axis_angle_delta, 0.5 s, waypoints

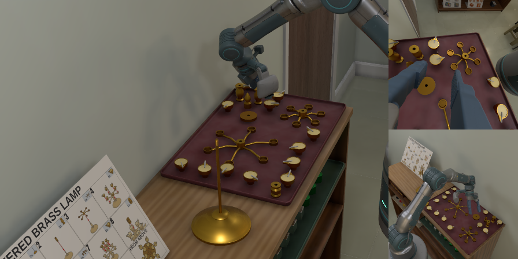R 506 -281 977, -44 -36 -82, -64 77 1, 55. Base. Camera 515 1593 1961, 11 -85 -51, -99 -9 -6

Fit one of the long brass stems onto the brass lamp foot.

position: 0.6 -12.8 -2.2; rotation: -0.51 0.48 0.72 14.2
base: 0.0 0.0 0.0
